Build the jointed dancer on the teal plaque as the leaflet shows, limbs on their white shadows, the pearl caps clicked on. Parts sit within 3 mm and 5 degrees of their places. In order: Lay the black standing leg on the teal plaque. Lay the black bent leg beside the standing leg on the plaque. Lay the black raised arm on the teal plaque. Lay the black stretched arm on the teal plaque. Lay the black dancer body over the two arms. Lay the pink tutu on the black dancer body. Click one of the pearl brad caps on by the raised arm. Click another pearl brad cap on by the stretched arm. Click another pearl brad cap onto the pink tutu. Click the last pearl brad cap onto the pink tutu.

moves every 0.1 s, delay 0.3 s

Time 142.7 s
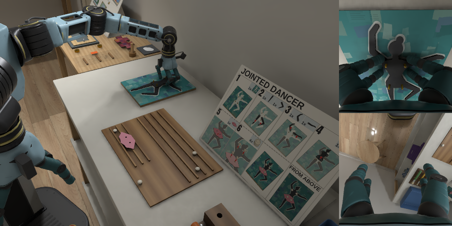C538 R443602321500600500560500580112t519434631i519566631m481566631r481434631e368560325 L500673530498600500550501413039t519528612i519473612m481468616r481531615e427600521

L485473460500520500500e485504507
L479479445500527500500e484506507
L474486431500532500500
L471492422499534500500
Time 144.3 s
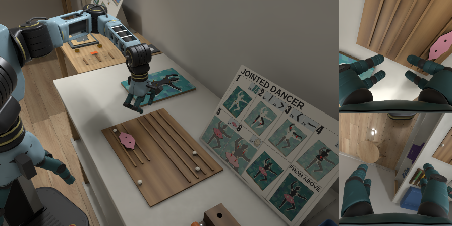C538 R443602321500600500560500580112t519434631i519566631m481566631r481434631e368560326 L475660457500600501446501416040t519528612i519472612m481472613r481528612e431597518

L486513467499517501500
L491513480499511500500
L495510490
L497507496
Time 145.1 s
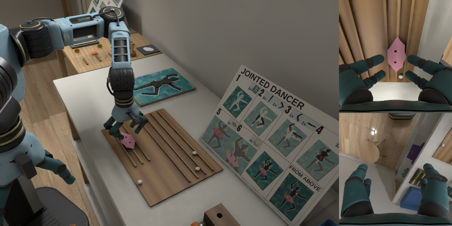C538 R443602321500600500560500580112t519434631i519566631m481566631r481434631e368560326 L466666431500600500416500446040t519528612i519472612m481472613r481528612e448595504

hold
L499500499
L499501499
L498504499500501500500
L498508499501501500500
Re502502501 L498512499e505498494
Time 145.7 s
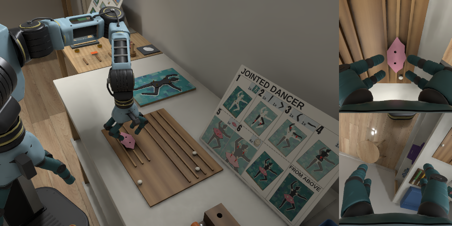C538 R443602321500600500560500580112t519434631i519566631m481566631r481434631e368560326 L466667431500600500416500446040t519528612i519472612m481472613r481528612e448595504

L498515499
L499516500
L499516500
L499513500
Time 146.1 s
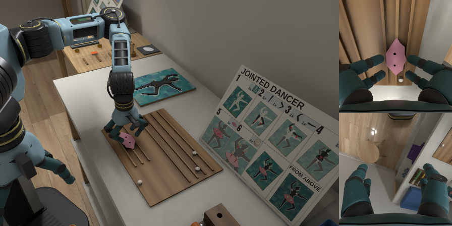C538 R443602321500600500560500580112t519434631i519566631m481566631r481434631e368560326 L466669431500600500415500447040t519528612i519472612m481472613r481528612e448595503

L499510500
hold
L498503500
hold
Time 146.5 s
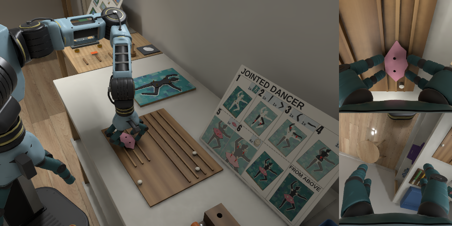C538 R443602321500600500560500580112t519434631i519566631m481566631r481434631e368560326 L466674431500600501415500447040t519528612i519472612m481472613r481528612e449595501

hold
Lr500501501
Lt500497498i500503497m500502497r500497498
hold
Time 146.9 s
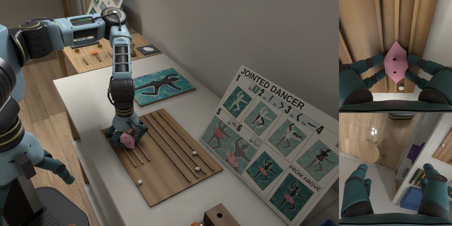C538 R443602321500600500560500580112t519434631i519566631m481566631r481434631e368560326 L466675430500600500415500447039t519527612i519472612m481472613r481527612e450595501

Lt500497498i500500501m500499500r500497498
Lt500501500i500501500m500501500r500499500
Lt500499499i500504498m500504498r500497499
Lt500497499i500506498m500506498r500496499
hold
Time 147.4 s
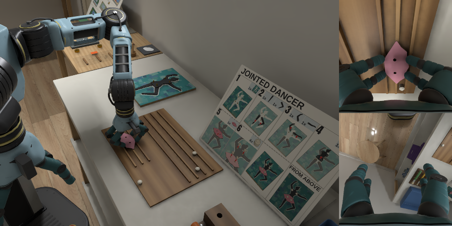C538 R443602321500600500560500580112t519434631i519566631m481566631r481434631e368560326 L466675431500600500415500447035t519525610i519473611m481473611r481525610e450595501

hold
Li500505498m500505498r500497499
Li500506498m500506498r500496499
Lt500498499i500507497m500506497r500495498
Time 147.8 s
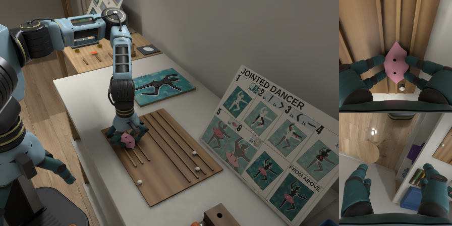C538 R443602321500600500560500580112t519434631i519566631m481566631r481434631e368560326 L466675431500600500415500447033t519523609i519474611m481474611r481524609e450595501

Lm500507497
Lt500498499i500508496m500508496r500494497
hold
Lt500498499
L498496500i500506498m500505499r500495498
L498490500i500507497r500494497
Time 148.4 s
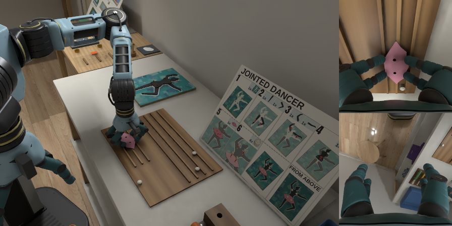C538 R443602321500600500560500580112t519434631i519566631m481566631r481434631e368560326 L466675431500600500415500447031t519522608i519475610m481475610r481523609e450595501

L498481501t500495498i500508495m500506497r500491496
L500473504
L502467512
L504466522m500507496
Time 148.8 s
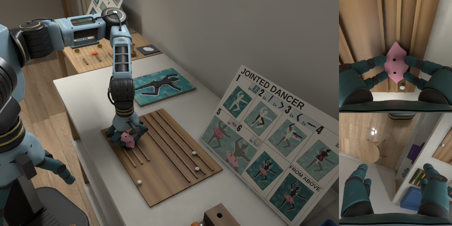C538 R443602321500600500560500580112t519434631i519566631m481566631r481434631e368560326 L466674431500600501415500447029t519522608i519476610m481477610r481523609e449595501

L508470537
L511477552
L514485565
L515492574500501500500
